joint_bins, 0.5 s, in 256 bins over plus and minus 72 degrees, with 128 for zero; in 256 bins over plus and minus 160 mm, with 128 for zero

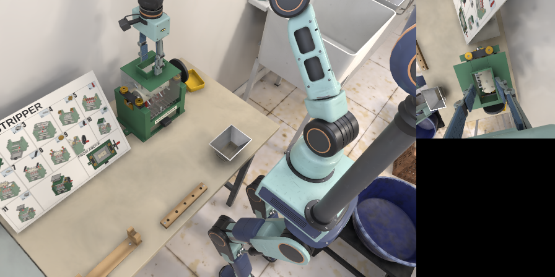R joints 11 39 36 73 -23 75 -65, 598 110 1017, 0 1 -100, 100 0 0, 51. Torso joints 319. Base. Camera -7 683 1749, 31 -52 -80, -75 -64 13

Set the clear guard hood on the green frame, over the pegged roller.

128 129 128 129 128 126 128 77 128 128 128 128
